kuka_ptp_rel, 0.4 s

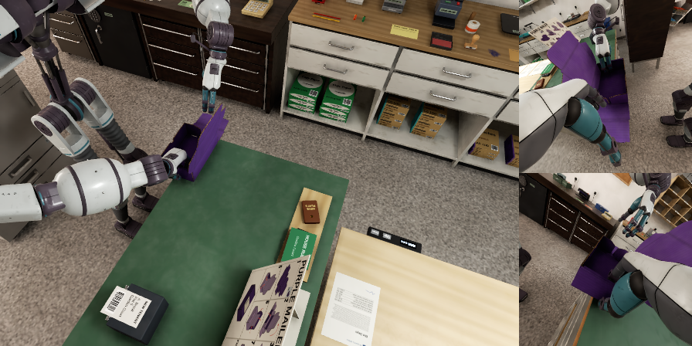R joints 74 56 -96 110 103 -36 -54, 499 -110 862, -1 13 -99, 1 99 13, 4, tips 22 43 153, 30 68 154, 5 69 154. L joints 79 69 -88 121 94 -52 -18, 468 214 962, -23 3 -97, -39 91 12, 102, tips 22 5 153, 30 -116 155, 6 -120 154. Torso joints 553. Base. Camera 1019 -703 1879, -19 56 -81, 93 36 3

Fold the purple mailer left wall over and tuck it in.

R: GRIP(0.0)
L: PTP_REL {A1 -1.83, A2 1.14, A3 -0.42, A4 -5.56, A5 6.36, A6 -3.62, A7 5.64}
L: GRIP(78.0)
L: SET_thumb({thumb_x 0.2, thumb_y -4.6, thumb_z -0.2})
L: SET_index({index_x -0.1, index_y 14.2, index_z -0.3})
L: SET_middle({middle_x 0.1, middle_y 13.7, middle_z 0.0})
